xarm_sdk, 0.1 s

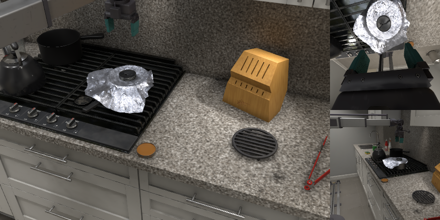R 851 -154 329, 0 0 -100, 0 -100 0, 88. Base. Camera -204 -762 871, 74 31 -60, 38 -92 -1
arm.set_servo_cartesian([851.3, -154.0, 329.4, 179.9, 0.3, -0.1])
arm.set_gripper_position(796)
base.move(0.0, 0.0, 0.0)

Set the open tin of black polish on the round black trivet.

arm.set_servo_cartesian([863.1, -147.6, 329.4, 180.0, 0.0, 0.0])
